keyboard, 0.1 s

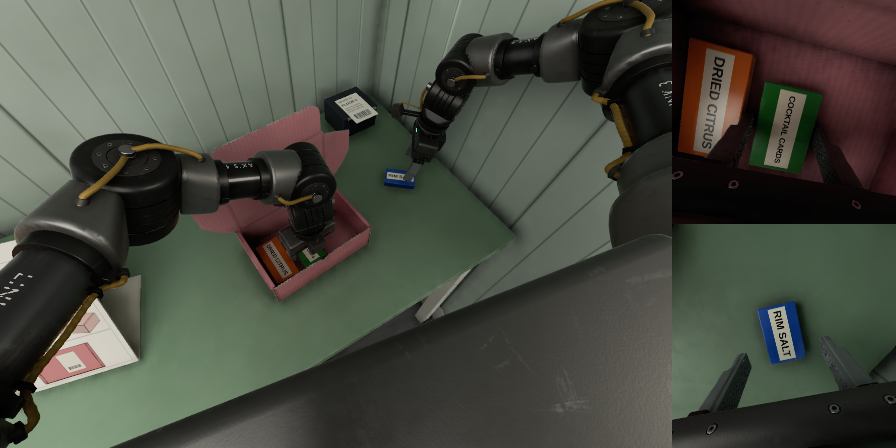R 190 617 570, -18 98 3, 17 0 99, 78. L -70 667 353, -10 98 14, 81 0 58, 66. Base. Head -20 58. Camera 686, 0 85 53, 100 0 0

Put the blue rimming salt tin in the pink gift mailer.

R> f4 L> r22
